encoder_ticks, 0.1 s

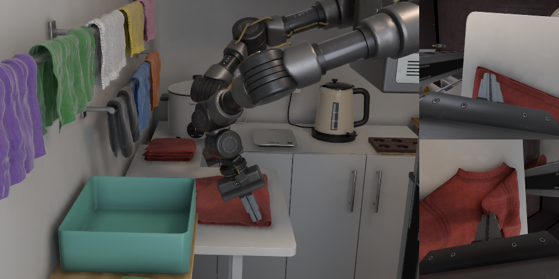R joints 76 -5 -125 55 -64 30 66, 465 -58 30, -42 3 -91, -91 5 42, 4. L joints 74 16 -114 77 -72 12 58, 422 187 27, -42 3 -91, 91 -4 -42, 2. Torso joints 905. Base. Camera 535 1519 645, 1 -95 -30, -100 -1 1
2917,1991,627,2671,1317,2390,2800,4,2888,2233,747,2920,1231,2188,2711,2,905,0,0,2048

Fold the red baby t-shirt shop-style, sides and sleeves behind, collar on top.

2917,1990,625,2668,1316,2393,2799,9,2888,2234,748,2922,1230,2188,2711,17,905,0,0,2048
